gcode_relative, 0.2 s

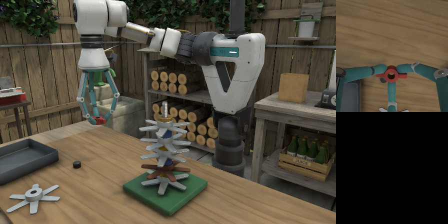R 526 -129 140, 0 0 -100, 25 97 0, 20, tips 0 -16 199, 13 8 199, -16 9 199. Base. Camera 873 512 376, -67 -68 -29, -71 70 -1

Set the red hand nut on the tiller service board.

G91 G1 X2.6 Y-29.3 Z-38.8 A0.0 B0.1 C-6.1 S5.1
